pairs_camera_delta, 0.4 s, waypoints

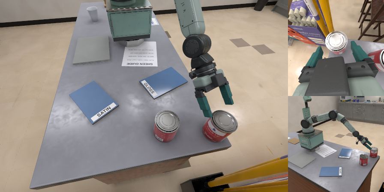R 259 39 466, 38 92 10, -87 39 -31, 94. Camera 1449, 0 -62 -79

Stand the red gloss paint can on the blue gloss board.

position x=+27 y=+74 z=+15 rotation rx=-0.1 ry=+0.1 rz=+0.0
